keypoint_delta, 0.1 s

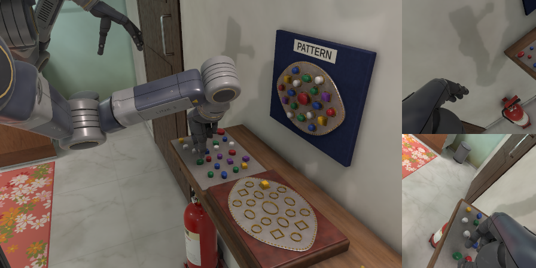R -18 381 637, 0 100 -1, -28 1 96, 9, tips 15 30 124, 15 64 125, 7 43 74, -10 41 66, -21 39 60. L -250 192 925, 0 100 0, -93 0 -37, 96, tips 15 12 123, 21 -106 124, 4 -106 125, -13 -107 122, -28 -104 102. Base. Camera 424, -2 47 88, 100 4 0

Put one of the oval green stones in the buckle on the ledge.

R499510500504500499496500506t500500500i500500500m500500500r500500500l500500500 L500500500 B500500500
